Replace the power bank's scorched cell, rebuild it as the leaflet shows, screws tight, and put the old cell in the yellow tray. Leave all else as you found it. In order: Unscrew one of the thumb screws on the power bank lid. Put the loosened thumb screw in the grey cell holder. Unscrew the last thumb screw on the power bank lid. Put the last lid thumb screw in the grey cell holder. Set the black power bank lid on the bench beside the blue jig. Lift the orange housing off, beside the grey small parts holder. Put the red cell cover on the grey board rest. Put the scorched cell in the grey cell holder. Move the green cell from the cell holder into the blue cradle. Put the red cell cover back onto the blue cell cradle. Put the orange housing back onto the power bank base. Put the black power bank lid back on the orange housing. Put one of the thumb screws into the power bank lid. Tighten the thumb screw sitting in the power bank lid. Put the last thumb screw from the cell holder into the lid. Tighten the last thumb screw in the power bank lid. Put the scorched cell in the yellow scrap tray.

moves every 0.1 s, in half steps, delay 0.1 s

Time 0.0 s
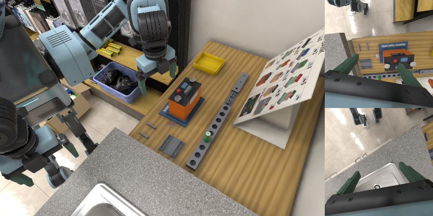C554 R423625294500600499579500562110e352584268 L488629367500600500579500561110e468588440

hold
R500496500 L500496500
R500484502e506506493 L500484500e496480501
R500468502e510504492 L500468502e493462503
R500456500498500500500e509492496 L500456500e491450502
R500448500e508482502 L500448500498500500500e490446500
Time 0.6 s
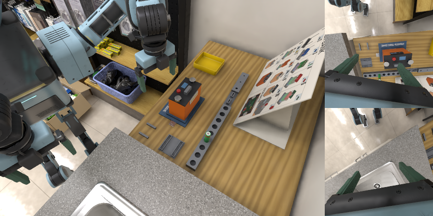C554 R423620295500600499579500562110e353584267 L488624368500600500579500561110e467584441

R500448502e505474503 L500448500e492448500
R500452500500500498500e503470505 L498452501e494448501
R500454500e501468504 L500454500e492448500
R500460500e501470504 L500460500e494452501
R500460500e503468507 L500460500e496452501
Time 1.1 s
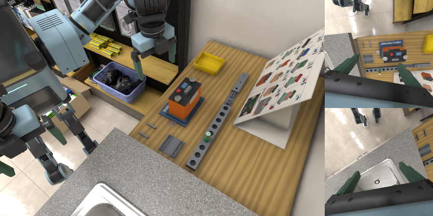C554 R423606295501600499579500562110e354577268 L488611368500600499579500561110e465569441

R500454500e502464509 L500456500e494448501
R500458500e500466508 L500458500e494448501
R500464500e500468508 L500462500e494448501
R502468500e500470508 L500468498e496448499
R502482499e501480506 L500480498502500500500e499458498
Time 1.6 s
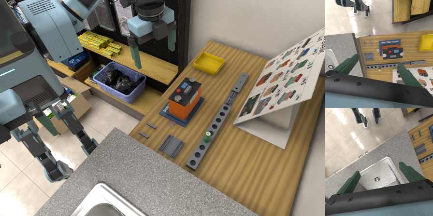C554 R423594295501600499579500562110e354566270 L488599368500600500579500561110e463552440

R503498497501500502500e501498502 L502496499e501480496
R500506498
hold
hold
hold
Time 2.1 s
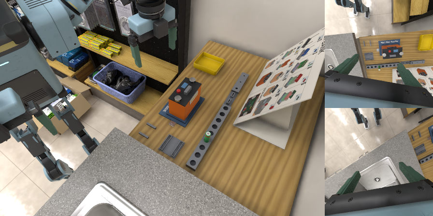C554 R423594294500600500579500562110e354566270 L489599367500600500579500561110e463550440

B501500501
B506505507
B516513518
B527521529
B535527538
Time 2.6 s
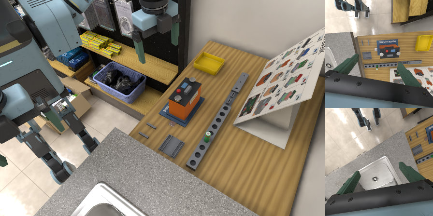C554 R430594296501600500576500565110e361566270 L493598371500600500577500564110e465550442

B539531542
B539531542
B534528538
B526521530
B516513519
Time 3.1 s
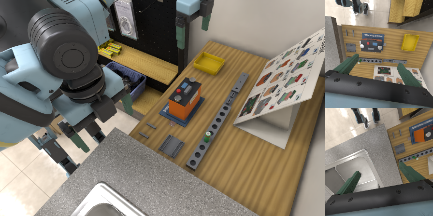C554 R468594305500600500566501575110e401566269 L519599389499600500567500575110e479550455

L492496499
hold
hold
hold
hold
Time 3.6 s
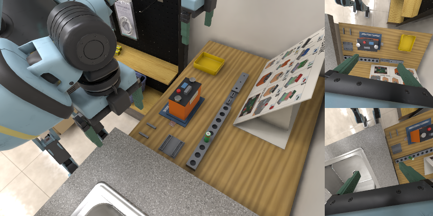C554 R471594307500600500564500577110e410566270 L520598392500600500565500576110e481550458

hold
hold
hold
E496502
E477511
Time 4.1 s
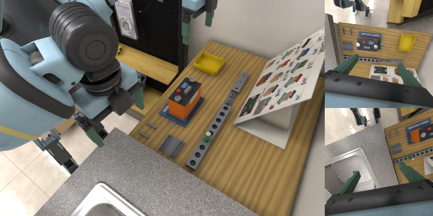C554 R472594307500600500564500577110e410566270 L521598392500600500565500576110e481550458

E450524
E431534
E432533
E454523
hold
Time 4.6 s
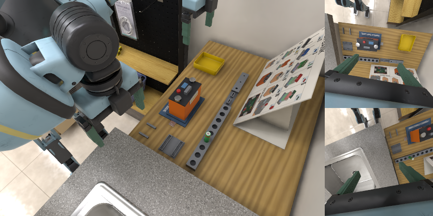C554 R472594307500600500564500577110e410566270 L521598392500600500565500576110e481550458

hold
hold
hold
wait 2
R488500485e482494482 L500510498500528500460
R473500469e469484468 L498520498500560500460
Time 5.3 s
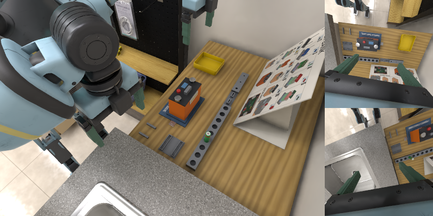C554 R472594307500600500564500577110e409565268 L521598392500600500567500574110e482551458

R466500462e460478463 L498532496500586500460
R468500462e459476467 L499542494500604500460
R468502462e459478469 L498558496502612500460
R468500464e455476471 L499564494500614500473
R468500464e459486471 L497570494500614500500
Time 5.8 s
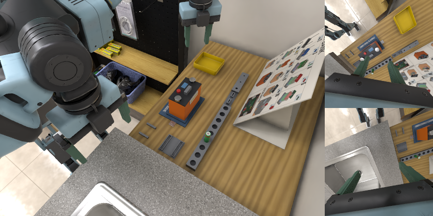C554 R463594297500600499564500577110e397559259 L521610391500600501600500494038e487561460

R468500462 L497570494500614500500
R470500462 L499570492500614500500
R470500462 L499570494500614500500
R470500462 L499570494500614500500
R468500464 L499566494500614500500
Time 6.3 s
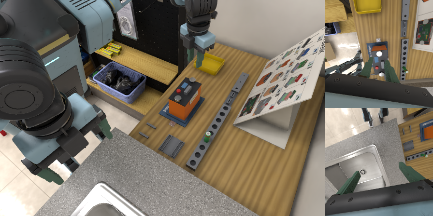C554 R456594288501600500564500577110e389560253 L520628389499600501551501414033e490568460

R468500462 L499556494500614500500
R472500465 L498546496498610500500
R482500480 L498532498498596500500
L500520498500574500500
R500500500 L500510498500540500500
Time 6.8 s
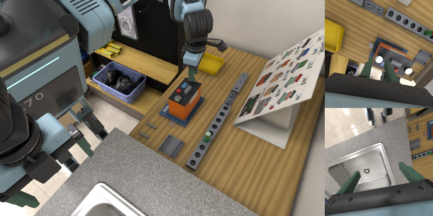C554 R448594279501600500564500577110e381562247 L519642388500600500448500415033e493573458

L500504500500512500500
hold
hold
L500504502500514500500
L500510502498524500500
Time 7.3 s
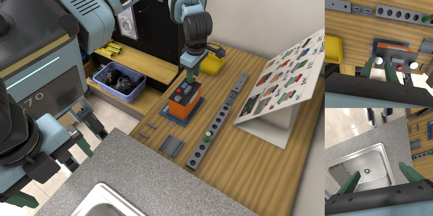C554 R448594279500600499564500577110e381562247 L519643388500600501439500421033e493573458

L498514500498518500500
L498514500
L500510500
L500506500500500500479
hold
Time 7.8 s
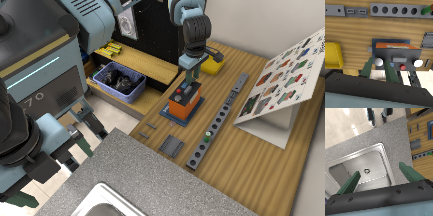C554 R448594279500600499564500577110e381562247 L519646388500600500429500429033e493574459

L500502500
hold
hold
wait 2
L500502500500454500500
L500502500500406500500
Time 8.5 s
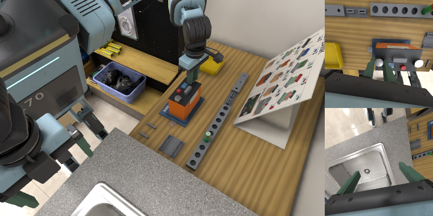C554 R448594279500600499564500577110e381562247 L519646388500600500432500426023e493574459

L500502500500390500500
L500502500500388500500
L500502500500388500500e500500502
L500502500500388500500
L500502500500390500500
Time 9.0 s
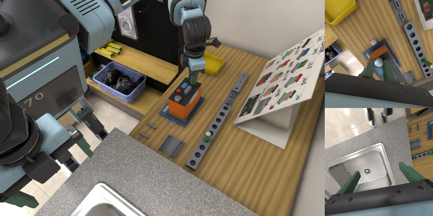C554 R448594279500600499564500577110e381562247 L519646388500600500528500404023e493573458

R500500500 L500502500498390500500
L500502500498390500500
L500502500500390500500
L500502500500388500500
L500502500498388500500
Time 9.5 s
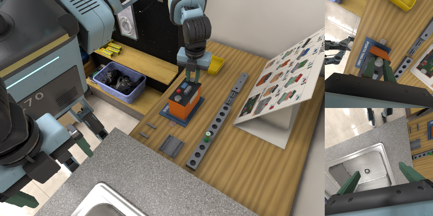C554 R448594279500600499564500577110e381562247 L519646388500600500599500486023e493570457

L500502500498390500500e498498504
L500502500500390500500
L500502500500390500500
L500502500500390500500
L500502500498390500500
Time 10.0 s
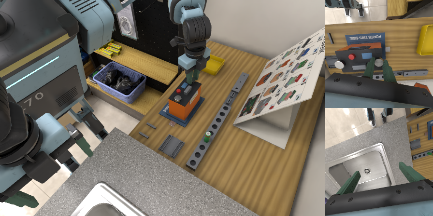C554 R448594279500600499564500577110e381561247 L519646388500600500563500578023e493568456

L500502500498390500500
L500502500498390500500e498496500
L500500500498390502500
L500500500498388502500
L500500500498388500500
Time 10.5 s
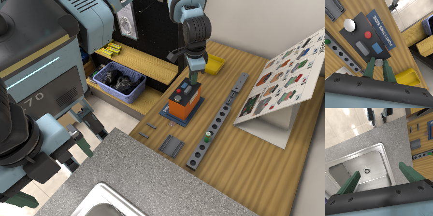C554 R448594279500600499564500577110e381562247 L519646388500600500474500597023e492566456

L500500500500390500500
L500500500500390500500
L500500500498390500500
L500500500498396500500
L500500500500420500500
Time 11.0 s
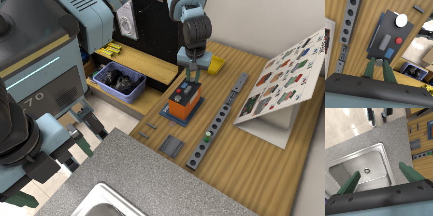C554 R448594279500600499564500577110e381562247 L519646388499600500404500527023e492561454

L500500500500458500510
L500500500500526498500
L500500500500588498500
L500502500502614500500
L502502500502618500500
